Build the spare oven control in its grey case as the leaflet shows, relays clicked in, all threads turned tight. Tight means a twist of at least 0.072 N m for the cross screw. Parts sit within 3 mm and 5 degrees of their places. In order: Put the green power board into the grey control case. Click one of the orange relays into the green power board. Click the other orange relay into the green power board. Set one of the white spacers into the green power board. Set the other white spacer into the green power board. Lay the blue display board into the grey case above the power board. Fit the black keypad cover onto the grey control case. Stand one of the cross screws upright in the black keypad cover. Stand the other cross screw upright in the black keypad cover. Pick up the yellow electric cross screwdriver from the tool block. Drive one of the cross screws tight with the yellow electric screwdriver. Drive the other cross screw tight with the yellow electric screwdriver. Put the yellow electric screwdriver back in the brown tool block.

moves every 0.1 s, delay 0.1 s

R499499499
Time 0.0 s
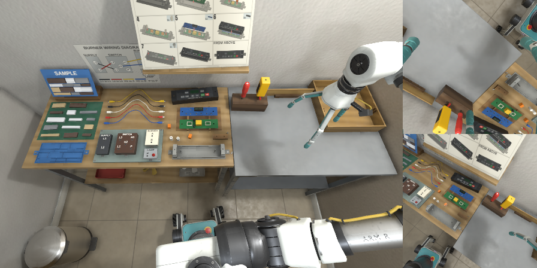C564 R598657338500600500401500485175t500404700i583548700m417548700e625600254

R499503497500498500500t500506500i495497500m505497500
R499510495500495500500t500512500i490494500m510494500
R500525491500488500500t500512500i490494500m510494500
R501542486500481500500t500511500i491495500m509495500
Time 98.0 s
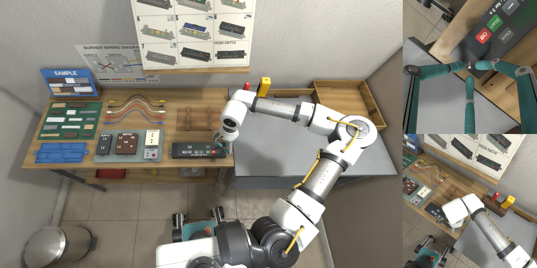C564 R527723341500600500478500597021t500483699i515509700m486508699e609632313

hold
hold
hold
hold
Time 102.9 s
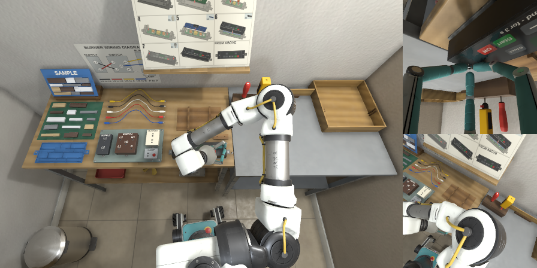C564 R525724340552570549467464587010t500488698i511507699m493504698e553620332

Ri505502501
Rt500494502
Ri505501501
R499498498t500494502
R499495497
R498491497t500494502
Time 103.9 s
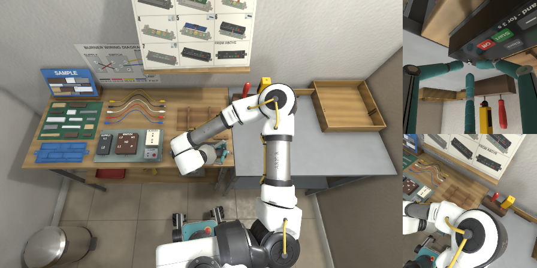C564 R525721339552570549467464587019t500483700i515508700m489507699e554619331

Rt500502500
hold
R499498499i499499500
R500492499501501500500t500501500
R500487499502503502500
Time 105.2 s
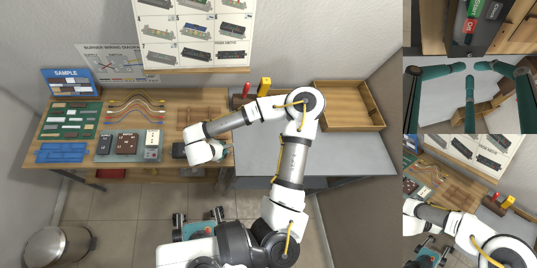C564 R529719338544580540520447582016t500486700i512507700m488507699e571618328

R509500499508530520500
R509500499508530520500
R509500498507531519500
R509500498506531518500
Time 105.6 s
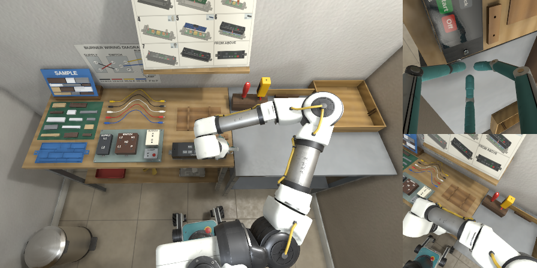C564 R531720338537586534559450563016t500486700i512507700m488507699e583621325

R509500498506532518500
R508501499505533517500
R507502499505533517500e533511484
R506503500504533516500
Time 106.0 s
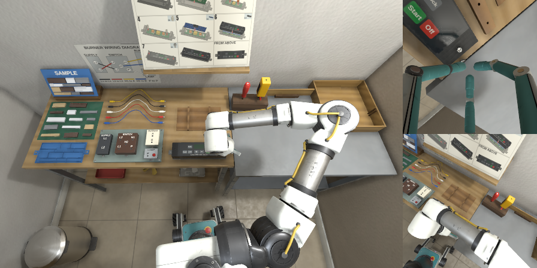C564 R534721337529592526589464529016t500486700i512507700m488507699e597626320

R505504500503533516500
R504505499502534515500
R503506500502534514500
R502507500501534513500
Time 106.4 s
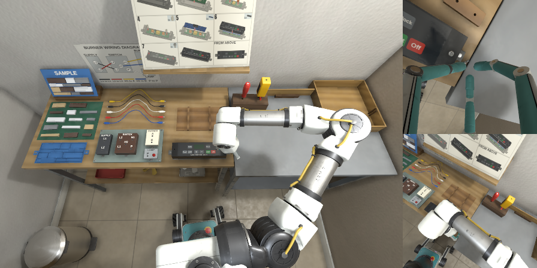C564 R535722337522595520598478496016t500486700i512507700m488507699e603629316

R502507500500535513500e520512487
R502507500499535513500
R503507500499535512500
R503507500498535511500
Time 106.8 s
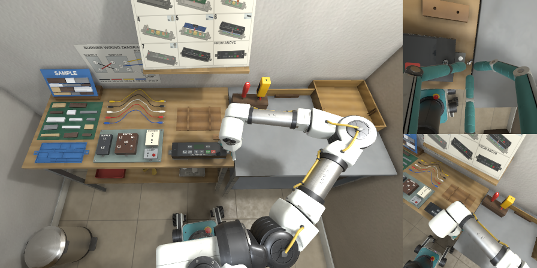C564 R535725337514598513590493457016t500486700i512507700m488507699e609633313

R503507500497535510500
R502507500497535509500
R502507500496534508500
R502507500496532508500e514510489
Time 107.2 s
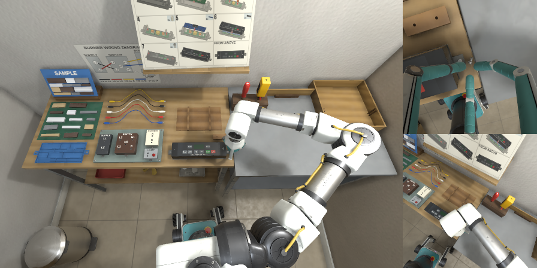C564 R536728337506600505566500425016t500486700i512507700m488507699e614638309

R501505500496526506500
R501503499498518504500
R499501499499510502500
R499500499
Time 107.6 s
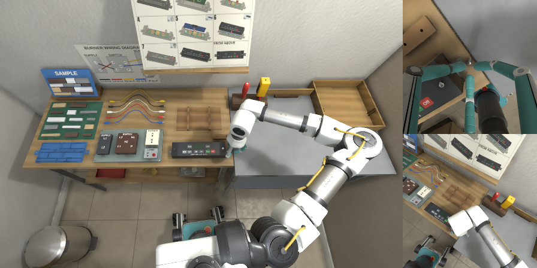C564 R536731337500600500542500409016t500486700i512507700m488507699e617641307

hold
hold
R501503499500501500500
R503508500
R503513501500502499500
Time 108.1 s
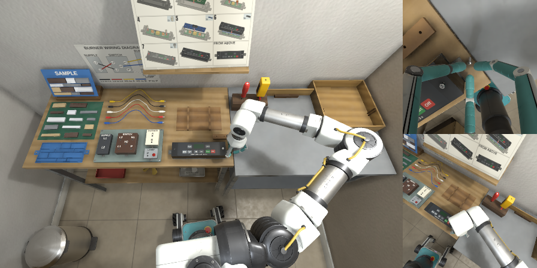C564 R536731337500600500540500408016t500486700i512507700m488507699e617641307

R502514501
R501512500
R500509499
hold
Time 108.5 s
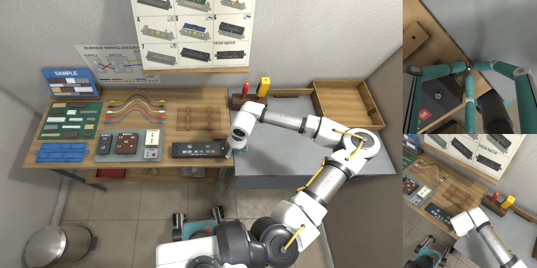C564 R537736338500600500538500408016t500486700i512507700m488507699e617643307

hold
R499501499
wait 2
Rt500505500i496498500m504498500
hold
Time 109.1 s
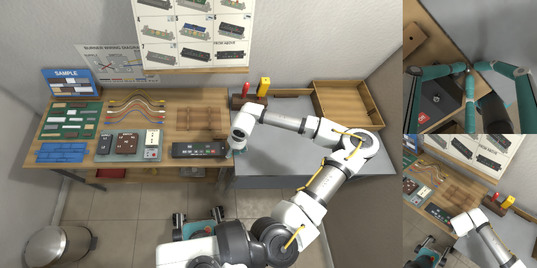C564 R537737338500600500538500408016t500486699i512507699m488507699e617644307

Rt500505500i496497500
Rt500505500i496497500m504497500
Rt500505500i496498500
Rt500505500i496498500m504497500
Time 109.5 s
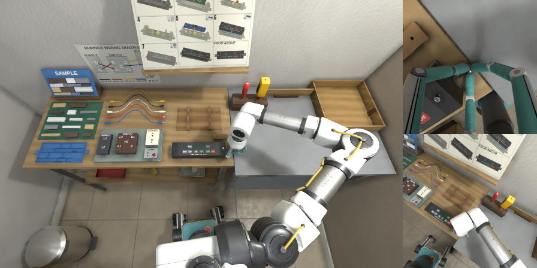C564 R537737338500600500538500408005t500492700i507504700m492505699e617644307

Rt500503498i496498498m503498498
Rt500502498
Rt500502499
hold
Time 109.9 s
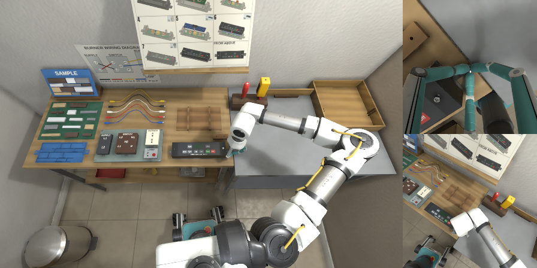C564 R537737338500600500538500408003t500492699i507504699m492504699e617644307

hold
R499497498
R499493498
R499485498
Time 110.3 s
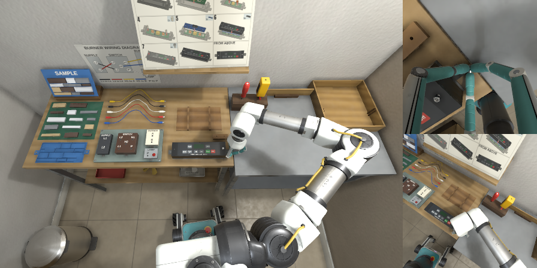C564 R537737338500600500538500408003t500492699i507504699m492505699e617644307

R498476499i497499499
R492465501
R483457505e490482506
R464460511m503498500e474477521
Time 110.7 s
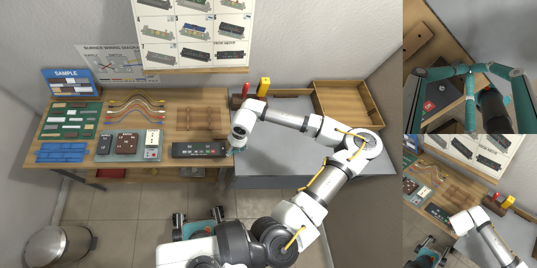C564 R535727338500600500538500408003t500492699i507504699m492505699e616640307

R447470516e457477534
R433483520
R427492521
R425497522
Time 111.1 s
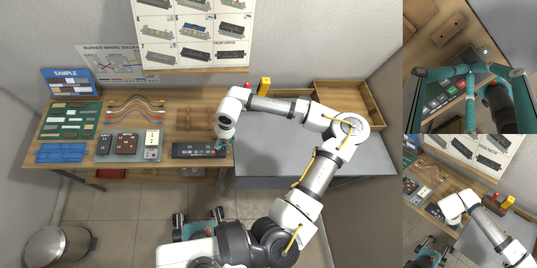C564 R516719344501600500538499408003t500493699i507504699m492505700e599632319

R425498522
R425499522e434497530
R425499522
R426500522
